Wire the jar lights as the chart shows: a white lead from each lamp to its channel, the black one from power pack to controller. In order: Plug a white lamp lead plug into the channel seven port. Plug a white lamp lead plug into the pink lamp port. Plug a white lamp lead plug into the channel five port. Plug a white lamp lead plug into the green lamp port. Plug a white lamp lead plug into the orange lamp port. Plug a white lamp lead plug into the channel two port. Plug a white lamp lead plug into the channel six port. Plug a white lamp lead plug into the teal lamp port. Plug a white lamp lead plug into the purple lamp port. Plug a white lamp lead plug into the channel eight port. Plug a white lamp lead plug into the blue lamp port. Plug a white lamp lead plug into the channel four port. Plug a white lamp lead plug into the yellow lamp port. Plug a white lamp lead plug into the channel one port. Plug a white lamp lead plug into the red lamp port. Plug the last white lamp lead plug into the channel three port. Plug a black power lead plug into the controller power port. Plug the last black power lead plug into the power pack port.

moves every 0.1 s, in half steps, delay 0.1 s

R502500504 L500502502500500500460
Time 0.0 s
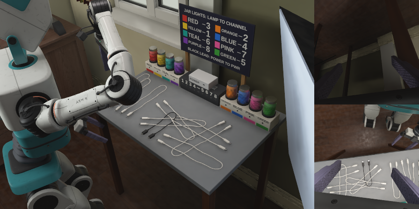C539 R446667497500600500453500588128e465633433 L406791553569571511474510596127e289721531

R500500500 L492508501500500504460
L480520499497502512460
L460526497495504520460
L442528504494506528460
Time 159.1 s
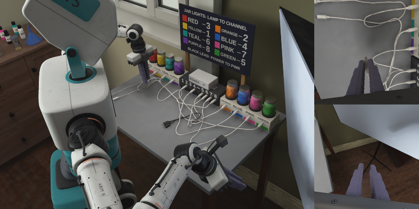C539 R549717407562576517527500404017e466660332 L472729580514599503582486556011e390660596

L572510523549580484500
L574516524553578488500
Re500502500 L573520521557574494500e546502505
L571524519560572498500
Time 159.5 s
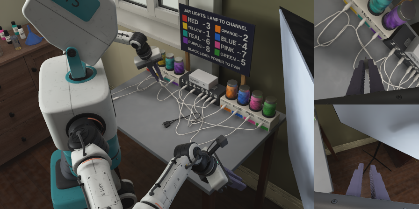C539 R549717407562576517527500404017e466660332 L488732585533591526595469491011e399662598

L571524519560568500500
L563532517560560504500
L551538514552546506500
L535544509538530505500
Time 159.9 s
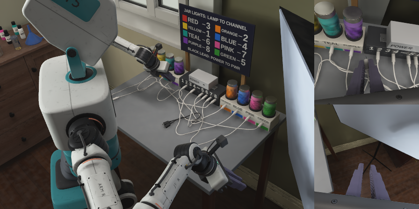C539 R549717407562576517527500404017e466660332 L503737589548576544577488437011e411665598

L520546505522518504500
L508544505
L506534506
L506518506500500500500
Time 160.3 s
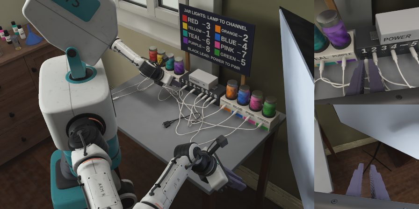C539 R549717407562576517527500404017e466660332 L507746590551571549569500428011e416668597

L504506504
L502502504
hold
hold
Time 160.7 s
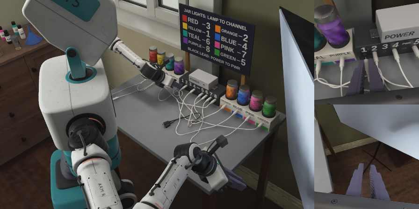C539 R549717407562576517527500404017e466660332 L508748591551571549569500427011e417669597

hold
L504500504
L507498509
L509498509
L507498509
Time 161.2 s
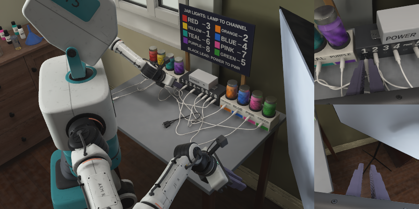C539 R549717407562576517527500404017e466660332 L509748592551571549569500428011e417669597

L511496513502500498500
L515494517504500498500
L518492521504498496500
L522490526504498494500e510492499
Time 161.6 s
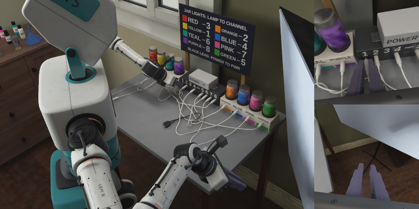C539 R548717406562576517527500404017e466660332 L510748593551571549569500427011e418669596

L522490526506498494500e510494499
L518488523
hold
L516490521
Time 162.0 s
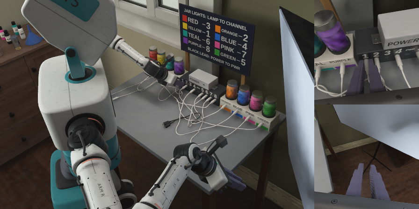C539 R548717406562576517527500404017e466660332 L511748594550571549569501428011e419668596

L511492515504500494500
L506496506502500496500
L502500500502500498500
L498502496500500498500
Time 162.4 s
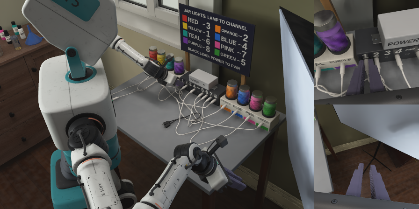C539 R549717407562576517527500404017e466660332 L511748594551571549569500427011e419668596

hold
hold
L498502496500500502510
L498502496500500502506
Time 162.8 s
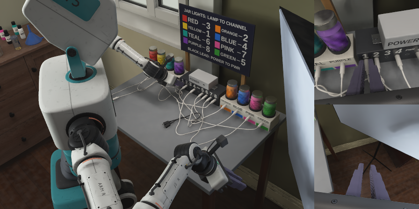C539 R549717407562576517527500404017e466660332 L511748594551570549569500428011e419668596

hold
hold
L498500498
L494494494
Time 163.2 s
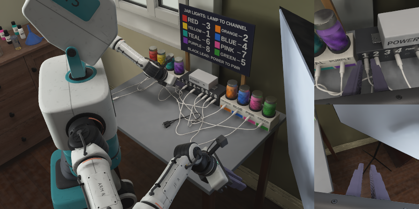C539 R549717407562576517527500404017e466660332 L511749594551571549569500428018e419668596

L489484491
L479472482
L470464476496498500500
L463468483486488497500
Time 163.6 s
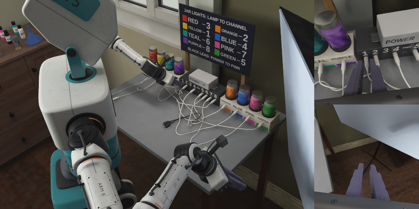C539 R549717407562576517527500404017e466660332 L507744590551571549569500428017e415666597

L458478497474476496500
L445488508458460497500
L431494513446442496500
L421494516440430496500
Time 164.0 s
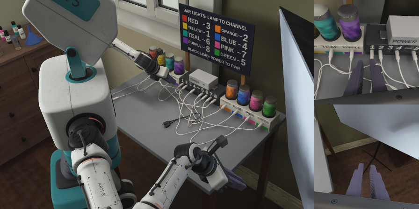C539 R549717407562576517527500404017e466660332 L498740590545579543581485443017e406664598

L417496516440422500500
L415498514443418506500
L413498512449416510500
L413498512455412515500
